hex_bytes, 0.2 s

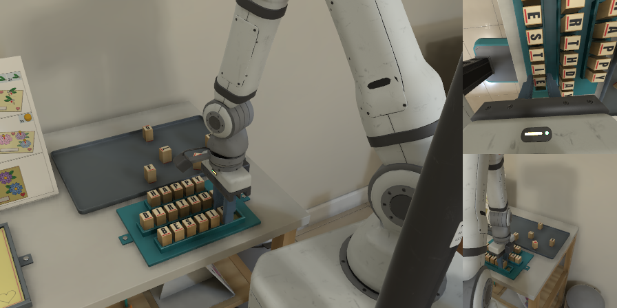R 14 630 714, 0 100 0, -51 0 86, 26. Base. Camera 670, 3 57 82, 100 -5 0

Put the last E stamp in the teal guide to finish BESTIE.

80380180C8097F77FDB16800800800
